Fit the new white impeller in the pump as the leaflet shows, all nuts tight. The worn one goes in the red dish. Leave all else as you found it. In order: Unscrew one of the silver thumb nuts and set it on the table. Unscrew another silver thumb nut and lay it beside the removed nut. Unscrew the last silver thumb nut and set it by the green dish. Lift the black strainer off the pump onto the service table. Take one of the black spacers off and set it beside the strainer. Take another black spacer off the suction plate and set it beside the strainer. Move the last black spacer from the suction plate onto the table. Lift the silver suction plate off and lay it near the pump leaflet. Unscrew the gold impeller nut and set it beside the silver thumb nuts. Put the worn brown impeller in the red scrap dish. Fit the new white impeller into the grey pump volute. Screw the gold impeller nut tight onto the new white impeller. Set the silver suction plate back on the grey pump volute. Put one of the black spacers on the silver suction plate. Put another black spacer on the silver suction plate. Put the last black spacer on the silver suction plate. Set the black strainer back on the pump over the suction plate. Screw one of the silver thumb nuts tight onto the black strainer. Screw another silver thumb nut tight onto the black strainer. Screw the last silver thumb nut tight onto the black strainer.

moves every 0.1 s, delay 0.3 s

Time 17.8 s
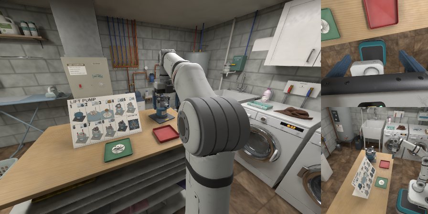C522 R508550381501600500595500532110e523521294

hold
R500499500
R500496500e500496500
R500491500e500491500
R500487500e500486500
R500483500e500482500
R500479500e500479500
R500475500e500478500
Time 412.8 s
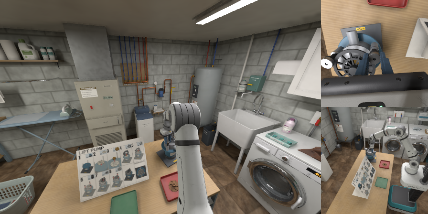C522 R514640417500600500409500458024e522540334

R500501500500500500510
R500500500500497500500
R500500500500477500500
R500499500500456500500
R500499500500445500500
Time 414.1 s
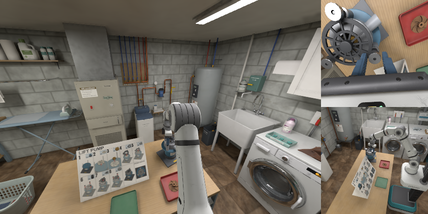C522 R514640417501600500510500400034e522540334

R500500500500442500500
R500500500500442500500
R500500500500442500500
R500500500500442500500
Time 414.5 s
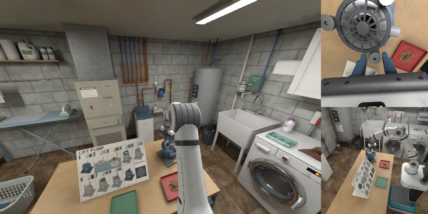C522 R514640417500600500580500440034e522540334

R500500500500442500500
R500500500500442500500
R500499500500442500500
R501499499500442500500
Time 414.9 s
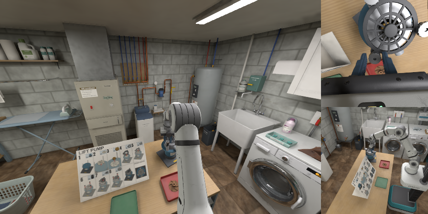C522 R514640417500600500598500519034e522540334

R501500500501442500500
R500500500501442500500
R500500500500442500500
R500500500500442500500
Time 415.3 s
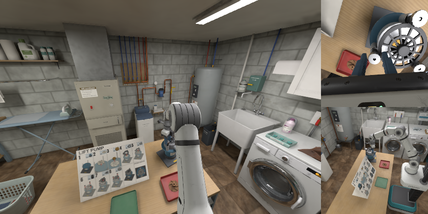C522 R514640417500600500552500586034e522540334

R500500500500442500500
R500500499501442500500
R500499499501442500500
R500499500501442500500
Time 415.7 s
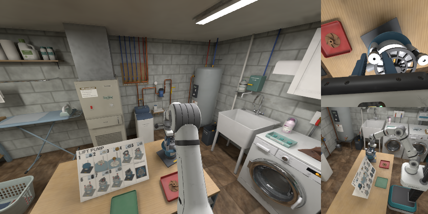C522 R514640417500600500471500596034e522540334

R500500500500446500466
R500500500500465500500
R500500500500486500500
hold
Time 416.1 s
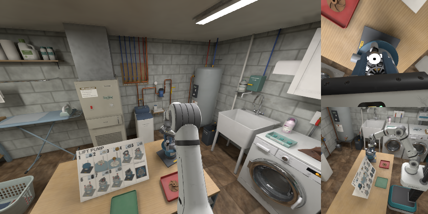C522 R514640417500600500410500543034e522540334

R500500500500504500500
R500500500500523500500
R500500500500544500500
R500500500500556500500
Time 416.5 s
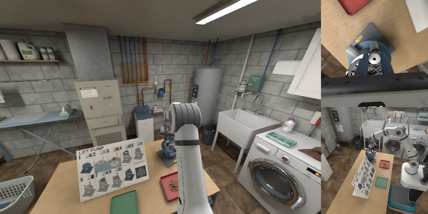C522 R514640417500600500401500513026e522540334

R500500500500558500500
R500500500500558500500
R500500500500558500500
R500500500500558500500
